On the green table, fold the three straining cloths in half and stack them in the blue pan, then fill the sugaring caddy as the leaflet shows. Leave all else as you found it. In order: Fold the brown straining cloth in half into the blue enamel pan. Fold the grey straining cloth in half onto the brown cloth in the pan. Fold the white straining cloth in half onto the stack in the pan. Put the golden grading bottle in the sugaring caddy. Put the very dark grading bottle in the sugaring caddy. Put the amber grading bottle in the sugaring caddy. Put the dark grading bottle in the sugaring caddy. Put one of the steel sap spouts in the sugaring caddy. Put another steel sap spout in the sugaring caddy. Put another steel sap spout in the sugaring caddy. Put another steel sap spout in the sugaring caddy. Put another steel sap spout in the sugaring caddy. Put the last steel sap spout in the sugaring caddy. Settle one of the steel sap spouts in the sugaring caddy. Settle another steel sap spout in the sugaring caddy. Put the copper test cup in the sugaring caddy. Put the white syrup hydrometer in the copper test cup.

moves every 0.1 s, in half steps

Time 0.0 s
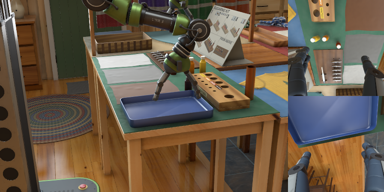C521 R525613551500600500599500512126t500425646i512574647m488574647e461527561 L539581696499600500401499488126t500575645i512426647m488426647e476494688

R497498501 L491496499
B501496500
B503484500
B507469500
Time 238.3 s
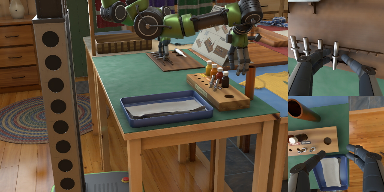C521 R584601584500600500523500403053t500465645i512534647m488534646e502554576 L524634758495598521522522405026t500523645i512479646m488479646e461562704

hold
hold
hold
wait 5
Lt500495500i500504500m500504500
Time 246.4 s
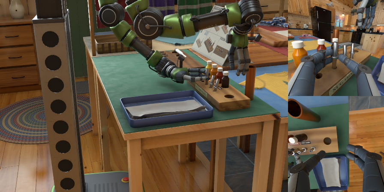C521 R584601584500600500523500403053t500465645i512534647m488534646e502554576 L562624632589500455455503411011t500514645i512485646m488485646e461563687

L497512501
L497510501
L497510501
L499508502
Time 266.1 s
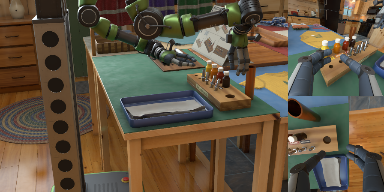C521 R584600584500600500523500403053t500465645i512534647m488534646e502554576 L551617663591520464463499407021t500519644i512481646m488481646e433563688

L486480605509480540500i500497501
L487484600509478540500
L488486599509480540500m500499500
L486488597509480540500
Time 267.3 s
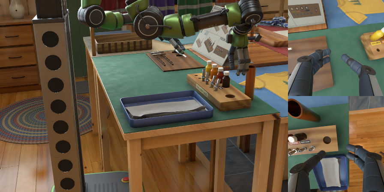C521 R584601584500600500523500403053t500465645i512534647m488534646e502554576 L543614714563578498497500400026t500522645i512479646m488479647e437563683

L460508625509480540500
L457510629509480540500
L455512629508480542500
L455514629508480542500
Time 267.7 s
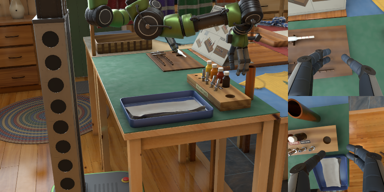C521 R584601584500600500523500403053t500465645i512534647m488534646e502554576 L537616734545589507507504400026t500522645i512479646m488479647e445564688

L453516628509480543500
L453518628510482541500
L451520627509482540500
L451522624509482540500
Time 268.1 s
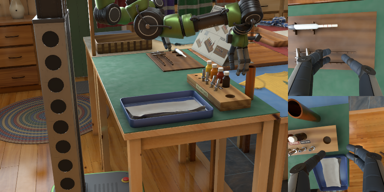C521 R584601584500600500523500403053t500465645i512534647m488534646e502554576 L529620754524596514515511402026t500522645i512479646m488479647e454563698

L446528623508482537500
L446534621509482536500
L452542605507484532500
L464546584507486529500
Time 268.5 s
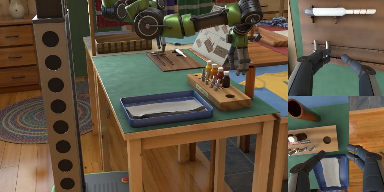C521 R584601585500600500523500403053t500465645i512534647m488534646e502554576 L522625770506598519520518404026t500522645i512479646m488479647e462561708

L476548556504490522500
L486546534504494515500
L493538517
L494528508
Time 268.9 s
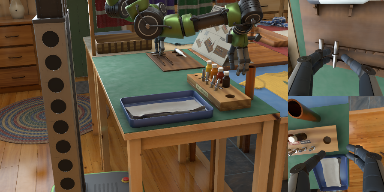C521 R584601585500600500523500403053t500465645i512534647m488534646e502554576 L519633778495598521523522405026t500522645i512479646m488479647e466559715

L496520502
L497512501
hold
hold
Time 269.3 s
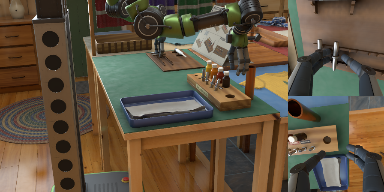C521 R584600585500600500523500403053t500465645i512534647m488534646e502554576 L519635778495598522523522405026t500522645i512479646m488479647e466559715

L498500499
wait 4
L499498497
hold
hold
Lt500496500i500505500m500505500
hold
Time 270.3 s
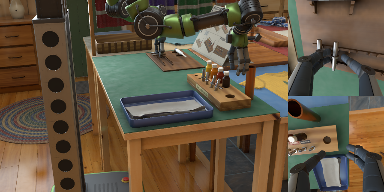C521 R584601585500600500523500403053t500465645i512534647m488534646e502554576 L519635778495597522523522405023t500521645i512481647m488481647e466559715

Lt500496500i500505500m500505500
Lt500496500i500505500m500506500
Lt500496500i500500499m500505500
L499498497t500496500i500499500m500503500
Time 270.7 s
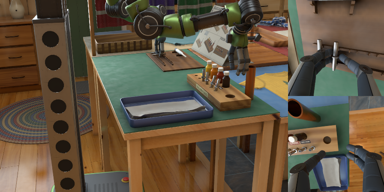C521 R584600585500600500523500403053t500465645i512534647m488534646e502554576 L519635778495597522523522405015t500516645i512483646m488485647e466559715

Lt500498500m500500499
Lt500495498i500506499m500506498
Lt500490495i500512496m500512495
Lt500486493i500515495m500516494
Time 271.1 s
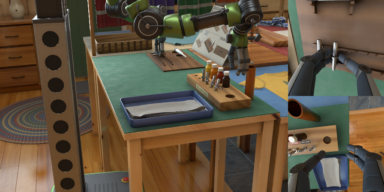C521 R584600585500600500523500403053t500465645i512534647m488534646e502554576 L519635778495597522523522405012t500514644i512485646m488485647e466559715

Lt500487494i500513495
hold
Lt500488495
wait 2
L499478494
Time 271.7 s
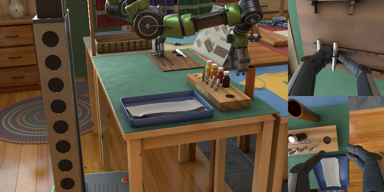C521 R584600585500600500523500403053t500465645i512534647m488534646e502554576 L519635778495597522523522405011t500513644i512485646m488485647e466559715

L501458488499502494500
L508438471497508483500t500490496i500510496m500513495
L514432451495514472500t500493497i500508497m500511496
L524438429493518464500
